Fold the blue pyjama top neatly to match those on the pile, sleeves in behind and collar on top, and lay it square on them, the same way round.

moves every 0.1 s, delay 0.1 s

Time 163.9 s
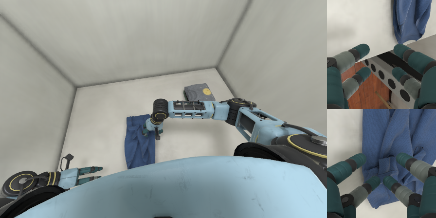C560 R484644300471595488406470483038t518473631i519527631m481510631r481491631e576588300 L424640249560579512577438516030t519523631i519477631m481476631r481524631e420579173

R528494477500500512500
R530494476500500512500
R531495476500500512500
R530497476499500512500
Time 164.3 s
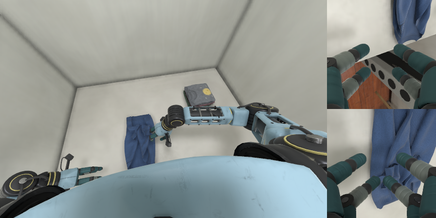C560 R492642293459590489411457483038t518473631i519527631m481510631r481490631e591586293 L424640249560579512577438516030t519523631i519477631m481476631r481524631e419579173

R527498478499500511500
R523499481499500510500
R517499487499500507500
R511500491499500505500
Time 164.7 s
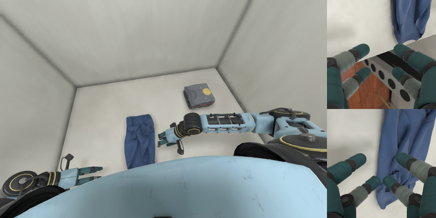C560 R501641285447584489417446483038t518473631i519527631m481510631r481490631e605580285 L424640249560579512577438516030t519523631i519477631m481476631r481524631e419579174

R506500495
R503500497500500501500
hold
hold
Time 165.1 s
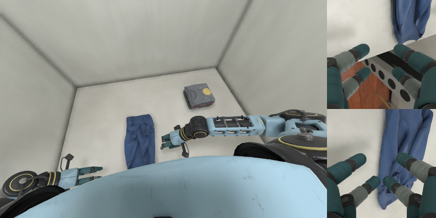C560 R504641283444582489420442484038t518473631i519527631m481510631r481490631e609577282 L424640249560579512577439516030t519523631i519477631m481476631r481524631e419579174

hold
R500500500
hold
R499501501
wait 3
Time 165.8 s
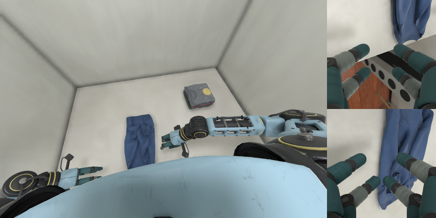C560 R504641283444582489420442484038t518473631i519527631m481510631r481490631e609577282 L424640249560579512577439516030t519523631i519477631m481476631r481524631e419579174

R499500498500500499500t500505501i500496500m500513500r500487501 L503500500t500499500e503502500
R498500497500500498500 L505500502500500501500t500496499i500506499m500506499r500494499e507505501
R496500494501500496500r500489500 L510501505499500503500t500499500i500500501m500500501r500500501e507506501
R493501491501500494500t500501500i500498500 L515501507499500505500m500500501r500500501
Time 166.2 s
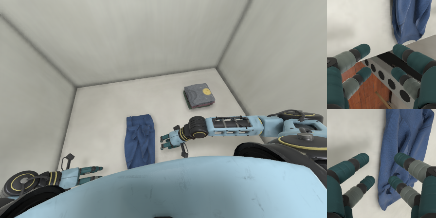C560 R503641283445583489419444484031t518477632i519524631m481520632r481480632e608578282 L425640249560579512578439516026t519521631i519479631m481479630r481521631e420579174

R491502488502500492500 L520502509499500507500i500498500r500502500
R489503487502500491500 L522503510499500508500t500501500
R488503487502500491500 L523504511499500508500
R488504487502500491500 L523505511499500507500
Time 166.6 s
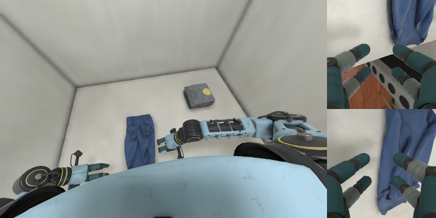C560 R500642279452587490414451483029t518477631i519523631m481523631r481477631e603583284 L431641252553584511582446517029t519522631i519477631m481477632r481523631e422581174

R488505487502500491500 L522505511499500507500
R488505488502500491500 L522505510499500507500
R489505489502500492500 L520506509499500507500
R489505490502500492500 L519506508499500506500
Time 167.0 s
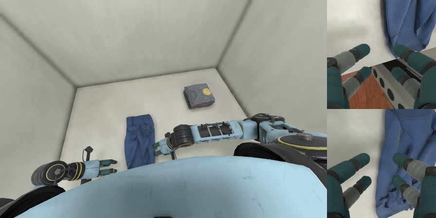C560 R496644275462592492410461481029t518477631i519523631m481523631r481477631e595590286 L438643256546588509587453517029t519522631i519477631m481477632r481523631e421583176

R490506491501500493500 L518507507499500506500
R490506492501500493500 L517507506499500505500
R491508493501500493500 L515508506499500505500e505511507
R491508493502500494500 L514509505499500505500
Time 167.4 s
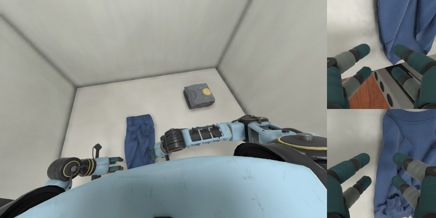C560 R493646272470595494407469481029t518477631i519523631m481523631r481477631e586595287 L444646259539592508590460518029t519522631i519477631m481477632r481523631e421586178

R492509493502500494500 L513510505499500505500
R492509493501500495500 L513510505499500504500
R493509495501500496500 L511510504500500504500
R494509496501500497500 L509509503
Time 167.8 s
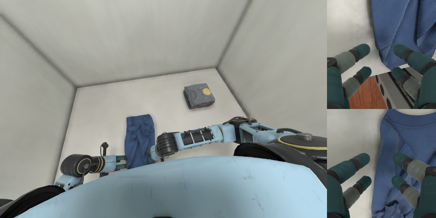C560 R490649270476597495405476481029t518477631i519523631m481523631r481477631e579598287 L448649260534594506592465519029t519522631i519477631m481477632r481523631e423590181

R496507497501500498500 L506507502500500502500
R498505498500500498500 L504505500
hold
hold
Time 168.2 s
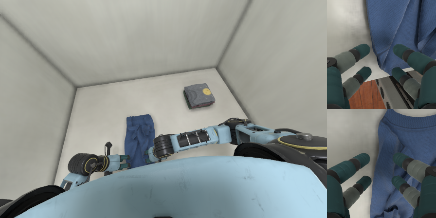C560 R489652269479598496404479480029t518477631i519523631m481523631r481477631e575600286 L450652261532594506593467519029t519522631i519477631m481477632r481523631e424591182

hold
R500501499 L501501500500500501500
R500503499500500499500 L501503500500500502500
R500507499501500498500 L503506500499500503500
R500510499501500497500 L504509500499500504500
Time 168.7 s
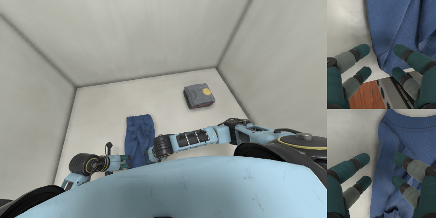C560 R489652269480598496404479480029t518477631i519523631m481523631r481477631e575600286 L450652261531595506593468519029t519522631i519477631m481477632r481523631e424591182

R499513499501500497500 L505511501499500505500
R498514499501500496500 L504513501499500506500
R499514500501500496500 L504513501499500506500
R499513500501500496500 L504512500499500505500e499505506
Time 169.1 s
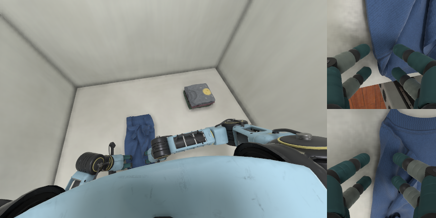C560 R488656269484599497403483480029t518477631i519523631m481523631r481477631e572601285 L452656261526596505594473519029t519522631i519477631m481477632r481523631e425593184

R499510499 L504510500499500504500e494503505
R499507499501500498500 L503507500500500503500e491501505
Le493500503
R500502500
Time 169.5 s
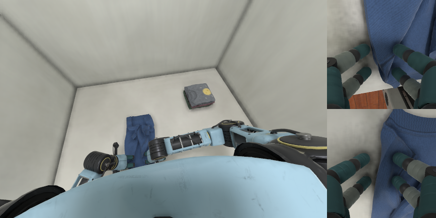C560 R488660269487599498403487480029t518477631i519523631m481523631r481477631e570602285 L453660262521598504596479519029t519522631i519477631m481477632r481523631e424595186

hold
hold
Lm500500499
R499501500t500505500i500495500m500494500r500505500 L501501500t500495500i500504500m500506499r500496500
R497502499 L503501500m500506500
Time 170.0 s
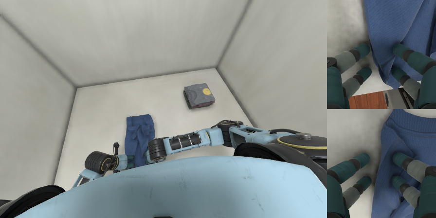C560 R488660269488599498403488480028t518478631i519522631m481522631r481477631e569602285 L453660262520598504596479519029t519522631i519477631m481478631r481523631e423595186

R496502499t500505500i500495500m500494500r500505500 L505501501t500495500i500504500r500496500
R496502498t500505500i500495500m500494500r500505500 L505500501t500495500i500504500m500504500r500496500
R496502499t500505500i500495500m500494500r500505500 L505500500t500495500i500504500m500505500r500496500
R496502499t500505500i500495500m500494500r500505500 L505501500t500495500i500504500m500505500r500496500e496501503
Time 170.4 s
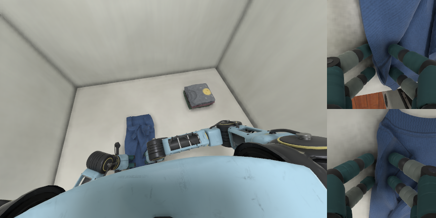C560 R487661269488599498403488480016t518484631i519516631m481516632r481484631e568602285 L454660262520598504596479519017t519515631i519482631m481484631r481518631e423595187

R496502499t500505500i500495500m500494500r500505500 L504501501t500495500i500504500m500505500r500496500e492501504
R496502499t500505500i500495500m500494499r500505500e496499502 L504501501t500495500i500504500m500505500r500496500e490501506
Rt500505500i500495500m500494499r500505500 Lt500495500i500504500m500505500r500496500e492500505
Rt500505500i500495500m500494500r500505500 Lt500495500i500504500m500505500r500496500
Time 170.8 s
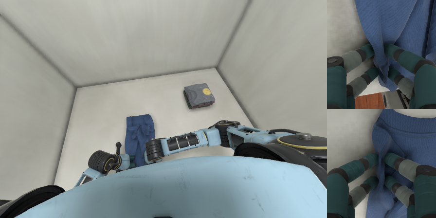C560 R485661269488599498403488480004t518490631i519510631m481510631r481488631e567603285 L455660262520598504596479519007t519510631i519486631m481490631r481513631e421595188

Rt500505500i500495500r500505500 Lt500495500i500505500m500505500r500496500
Rt500506500i500494500m500497500r500506500 Lt500494500m500505500r500496501
Rt500502499i500498499m500499499r500507499 Lt500498499i500501499m500506499r500501500
Rr500509499 Li500501499m500507499
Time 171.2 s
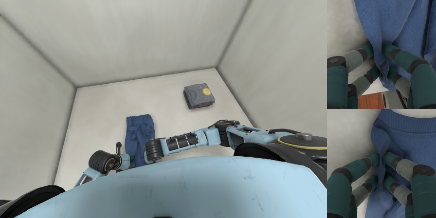C560 R485660269488599498403487480001t518492633i519509633m481509632r481490633e566602286 L455660262520598505596479519005t519507633i519486632m481493632r481511632e420595188

Rt500505498i500495498m500496498r500505498 Lt500485492i500520491m500520489r500480490
Rt500517492i500477489m500478489r500522488 L501501500t500474485i500536478m500533475r500463477
Rt500527484i500462474m500462474r500536473 Lt500467477i500545464m500542460r500454463
R500502499t500534475i500454460m500454460r500544459
Rt500533476r500544460
hold
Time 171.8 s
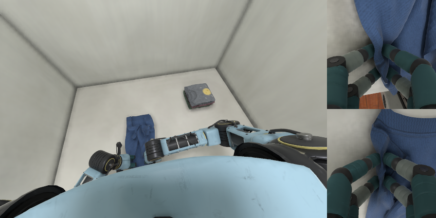C560 R485660268488599498403488480000t518493632i519508631m481508632r481493632e566602285 L456660262520598504596479519001t519506631i519488631m481495632r481510631e420595188

Ri500456461m500456461
R501502500499500500500
R501501500499501501500 L500500500500499499500
R501500500499501504500 L500499500500499497500
R502499500498502507500 L499497500501498495500
R502496500497503510500 L499495500501497492500
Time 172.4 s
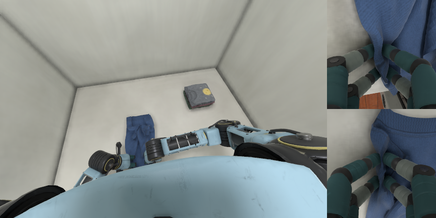C560 R485660268486599497403486481000t518493632i519508631m481508632r481493632e567602285 L456660262522598504595478520001t519506631i519488631m481495632r481510631e420595188

R503493501496504512500 L499493500501496490500
R503492502495506515500 L498492500501495488500i500543465
R503491502494507516500 L497491501500494486500
R503490502493507517500 L497490501500493485500
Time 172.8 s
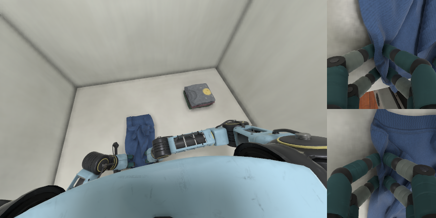C560 R485659269474596494405473486000t518493631i519508631m481508632r481493632e575601284 L455658262532595507592468523001t519506631i519489630m481495632r481510631e419593186

R503489503493508517500 L497490502499492485500
R503490503493508517500 L498490502499492485500
R503491504493509516500 L498490503498491485500
R502491503493509515500 L498491502497491485500
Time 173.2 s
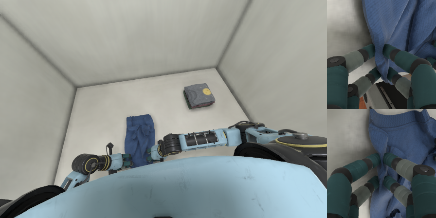C560 R486655270455589490411454497000t518493631i519508631m481508632r481493632e586598282 L455655263547588509582453531001t518506631i519489630m481495632r481510631e417590184

R502491504492510515500 L497491503497491485500e506501498
R501491504490510515500t501532477 L497491503496490484500
R502491505488510515500 L497491504495489483500
R502491505487511515500 L498491505493489482500
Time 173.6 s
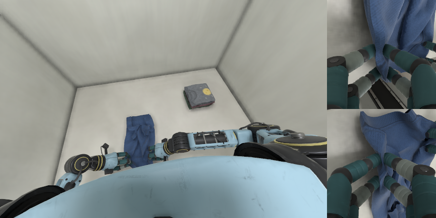C560 R486652271439578488421440512000t518494631i519508632m481508632r481493632e594595279 L454651264561578512569440541001t518506631i519489630m481495631r481511631e418590183

R501491506486511514500 L497491506492489482500
R501491507485512513500 L497491506491489482500
R501492508484511512500 L497492506490489482500i500542466
R501492508483511511500 L497492506489489483500
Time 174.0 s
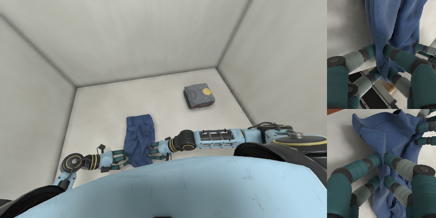C560 R486648273424563485436431534000t518494631i519508632m481508632r481493632e601590278 L453648266576564515546432557001t518506631i519489630m481496631r481511631e420593185

R500493508483511510500 L497493507488489485500t501467476
R500493508483510508500 L497492507488490487500
R500493509483510505500 L497493507487491489500
R500493509484509503500 L498493508486491490500
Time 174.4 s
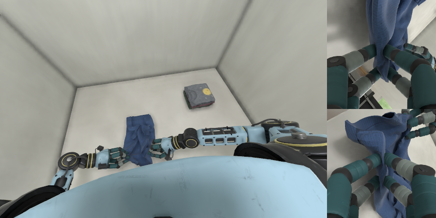C560 R485645275417553483447433552000t518494631i519509632m481508632r481494632e602588280 L452645268583553517528433569000t518506631i519489630m481496631r481511631e420594187

R499493509483508503500 L498494508486491490500
R499494508483508503500 L498494509485492490500e501508510
R499494509483508503500 L497494509485492490500
R499494510482508503500 L497494510485492490500
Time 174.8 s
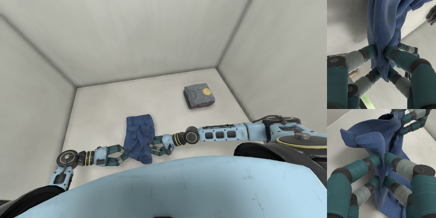C560 R485643279413546482455444569000t518494631i519509632m481508632r481494632e602586282 L452643271587545517513443581000t518506631i519490630m481496631r481511631e420597190

R499494510482508503500 L498494510485492490500
R499494510481508503500 L498495510485493490500
R499494511481507503500 L498495511484493490500
R498494511481507503500 L498495511484493490500
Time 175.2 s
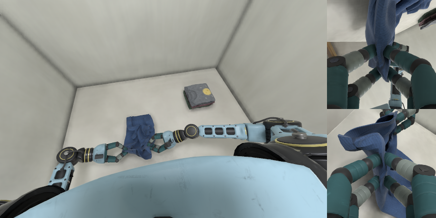C560 R485641282410540481464459584000t518494631i519509632m481508632r481494632e602587279 L451641275591538518500458591000t517506631i519490630m481496631r481511631e420599194

R498495512481507503500 L498495512483493490500
R498496512481507503500 L498495512484493490500
R499497511482507503500e496505497 L498496512484494491500
R499497510484506503500 L498497510486495492500
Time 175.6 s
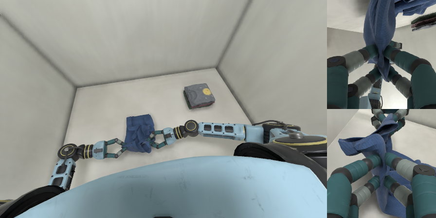C560 R484639286407532480472478593000t518494631i519509632m481508632r481494632e601589277 L450639279594530518488477597000t517506631i519490629m481496631r481511631e418601198

R499497509487505503500 L499497509488496494500
R499498507490504502500 L499498506491497495500
R499498504493503502500 L500498504494498497500
L500499502496498498500
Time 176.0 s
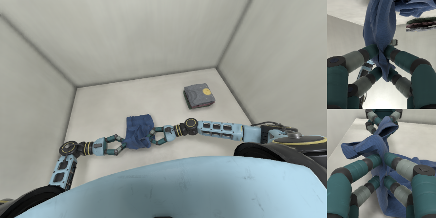C560 R484638290405526481478493597000t518494631i519509632m481508632r481494632e600591276 L450638283595525519482493598000t517506631i519490629m481496631r481511631e418602202

hold
R501500499499500500500
hold
Li500541467
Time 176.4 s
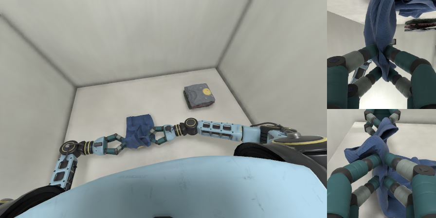C560 R483638290405524481480496598000t517494631i519509632m481508632r481494632e600591276 L449638283595524519481497598000t517506631i519490629m481496631r481511631e418603202

hold
hold
hold
R500499499
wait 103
R501499499499500500500 L500500499499500500500
R501499500497501499500 L500500500498500499500e502502502
R500500502495501499500 L499500502495499499500e502502504
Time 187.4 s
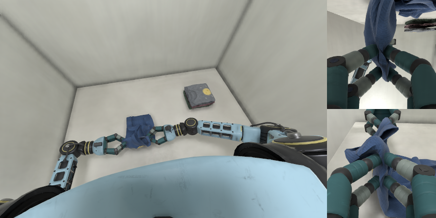C560 R484638290405524481479497598000t517494631i519509632m481509632r481494632e600591276 L449638283595524519481497598000t517506631i519490629m481496631r481511631e418603202

R500500504492502498500 L499499504492498499500
R500500506489503497500 L499499505488497499500
R500500507486503496500 L499500507486497498500
R500500509483504496500 L499500508483496497500
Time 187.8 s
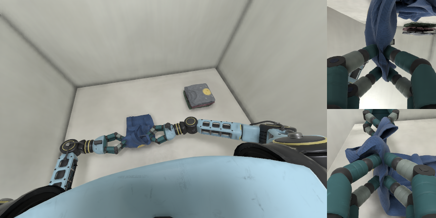C560 R483638292405525481482507598000t517494631i519509632m481509632r481494632e600591277 L449638285595525519479507597000t517506631i519490629m481496631r481511631e418603204

R499500510481505495500 L498500510481495497500
R499500511480505495500 L498500511480495497500
R499501511480505494500 L498501511480494498500
R500501512480506494500 L498501511480494498500
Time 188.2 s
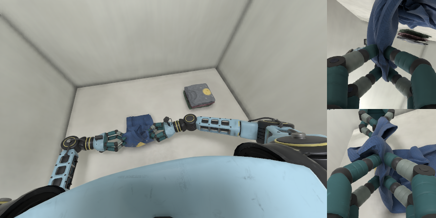C560 R483638295405526480488529595000t517494631i519509632m481509632r481494632e599590280 L448638288595526518474529592000t517506631i519490629m481496631r481511631e416604207

R500501512481506494500 L498501511480494498500
R499501511482506494500e496494513 L498501511480494498500
R499501511482506494500e496494514 L498501511480494498500
R499502512482506494500 L498502511481494499500
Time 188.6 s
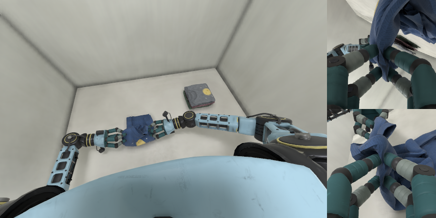C560 R483639300406528480497550586000t517494631i519509632m481509632r481494632e597589284 L448639292594528519469550581000t517506631i519490629m481496631r481511631e414604210

R499502512482506494500 L498502511482494499500
R499501511483506494500e496498507 L498501512482494499500e499502511
R499501511484506494500e496498506 L498501511482494500500
R499502511485506493500 L499502511483494500500
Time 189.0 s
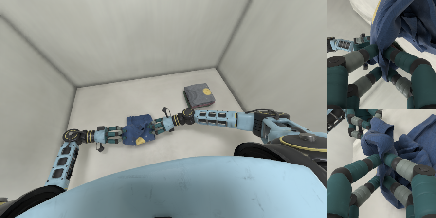C560 R482639304407530481507567574000t517494631i519509632m481509632r481494632e596587288 L447639297593530519465567566000t516506631i519490629m481496631r481511631e413604213

R499502511485507493500 L499502511483494500500
R499502511485507493500 L499502511483493500500
R499503511485507493500 L499503511483493501500
R499504511485506492500 L499504511484493501500
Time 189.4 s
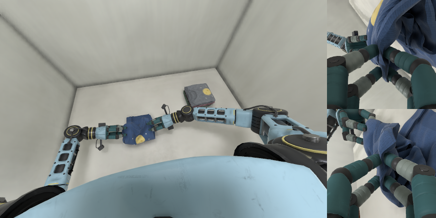C560 R482640308408534482517578560000t517494631i519509632m481509632r481494632e595585290 L446640300592534519461579548000t516506631i519490629m481496631r481511631e412604217

R498504512485506492500 L499504512484494501500
R498504511486507492500 L499505511484494501500
R498505511486507493500 L499505511484493501500
R498505511486507493500e492497508 L499505511484493502500
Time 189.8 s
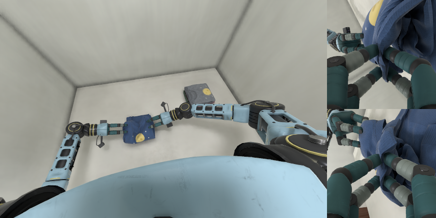C560 R481642312410539482529585544000t517494631i519509632m481509632r481494632e592583295 L446642305590538518458586529000t516506631i519490629m481496631r481511631e411604221

R499506511486506493500 L499505511485493502500
R498505510488506493500 L499505510486494502500
R499505509489506493500 L499505509488494502500
R499504507491505494500 L499504507490495502500
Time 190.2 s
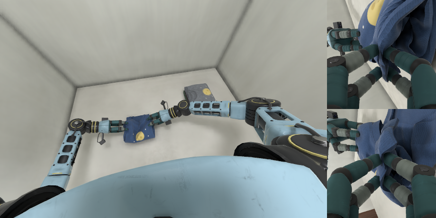C560 R481645316412544482538588528000t517494631i519509632m481509632r481494632e590582297 L445644308588543518454588511000t516506631i519490629m481496631r481511631e410604224

R499503505493504495500 L500503505492496502500
R499502504 L500502503494497501500
R500501502497501498500 L500501502496498501500m500541462
hold
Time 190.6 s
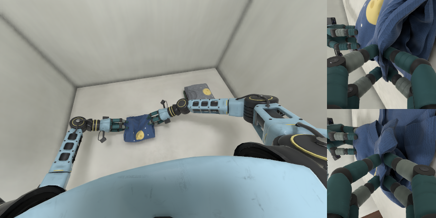C560 R480646318413547483544588519000t517494631i519509632m481509632r481494632e588581300 L445646310587546518453588501000t516506631i519490629m481496631r481511631e409604226

L501500500
hold
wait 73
R500500500 L500499500
R500500502500501500500 L499499502499500500500
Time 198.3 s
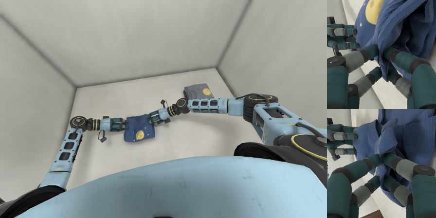C560 R480646318414547482544588518000t517494631i519509632m481509632r481494632e587580300 L445646311586547518452588499000t516506631i519490629m481496631r481511631e409604227

R501500504499501499500 L498500504
R501500506 L497500505498499501500
R501500507499501498500 L496500506
R501501508499501498500 L495501507498499501500
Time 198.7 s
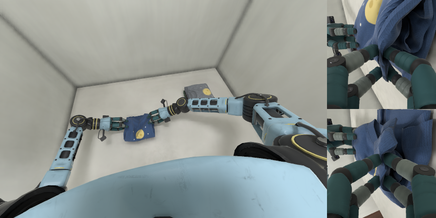C560 R480646320414548482545588517000t517494631i519509632m481509632r481494632e587580301 L444646312586548517452588498000t516506631i519490629m481496631r481511631e409604228

R501501507499501498500 L496501506498499501500e502501510
R501502507499501498500 L497501506498499502500
R501502506499501497500 L497502504498499502500
R501502504499501497500 L498503503498499503500
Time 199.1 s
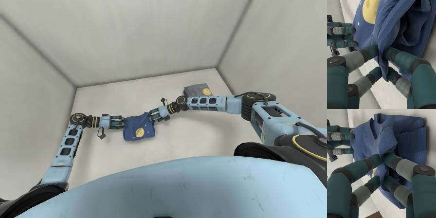C560 R480647322415549482547587515000t517494631i519509632m481509632r481494632e586580302 L443647315585549517451587495000t516506631i519490629m481496631r481511631e409604231

R501502502499501497500 L499503502498499502500
R501503500499501497500 L499503501498499503500
R501504499499501497500 L500503499498499503500
R501505499499501497500 L500504498498499503500
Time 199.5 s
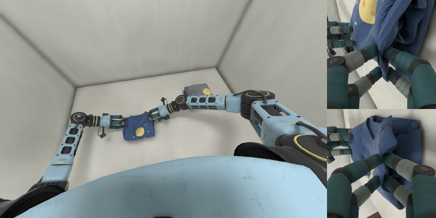C560 R481648323416552483550585514000t517494631i519509632m481509632r481494632e585579303 L442648316584552517449585493000t516506631i519490629m481496631r481511631e409604232

R501506497499501496500 L501506497498499503500
R501507496499501496500 L501506497498499503500
R500506496499501496500 L501507496498499503500
R501506496 L501506496498499503500
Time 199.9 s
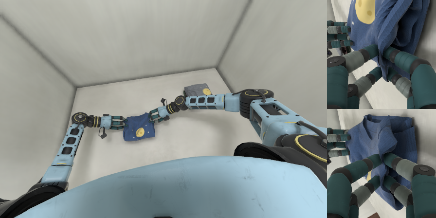C560 R481650323418555483554583512000t517494631i519509632m481509632r481494632e584578304 L442650315582555516446583490000t516506631i519490629m481496631r481511631e409604232

R501505496500501497500 L501505496
L502503496
Li500541468
hold
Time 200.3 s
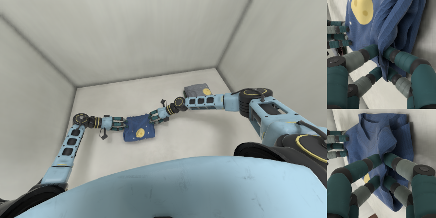C560 R481652322420558484556582512000t517494631i519509632m481509632r481494632e583577305 L443652314581557516444582489000t516506631i519490629m481496631r481511631e409604231

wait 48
Rt502530479i500457463m500456463r500541463 Lt503469478i500539470m500539465r500457466
R500500499t501516489i500471480m500471480r500527480 Lt503483488i500526484m500525481r500471481
Rt501493498i500500496m500500496r500498496 Lt503507498i500499499m500495497r500499497
Rt501479500i500518499m500518499r500480499 Lt502520500i500482502m500477500r500516500
Rt501478501i500522500m500521500r500477500 Lt501522500i500479502m500475500r500520500
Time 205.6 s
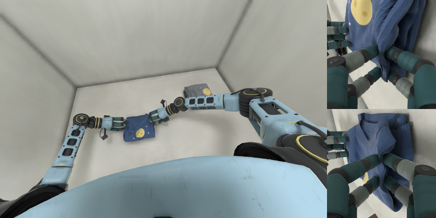C560 R481652322420558484557582511003t518490629i519509630m481510630r481492630e583577305 L443652314581557516444582489004t518511630i519491628m481493629r481511630e409604231

Rt501483501m500519501r500479501 Li500481502m500479501r500518501
Rt500494500i500508500m500508500r500491500 Lt500505500i500492501m500491501r500508500
Rt500500501m500502500r500498500 Li500498500m500498500r500502500
Ri500499500 Lt500498500i500505500m500504500r500495500
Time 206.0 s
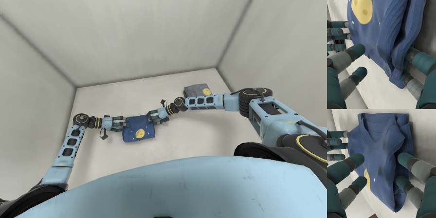C560 R481652322420558484557582511042t518470631i519529631m481529631r481471631e583577305 L443652314581557516444582489042t518529631i519471631m481471631r481529631e409604231

Rt500501500 L500500499t500492498i500514497m500514497r500486497
Lt500486497i500522494m500522494r500478494
R501500499 Lt500489498i500516496m500516496r500484496
L500500499t500495500i500507499m500507499r500493499
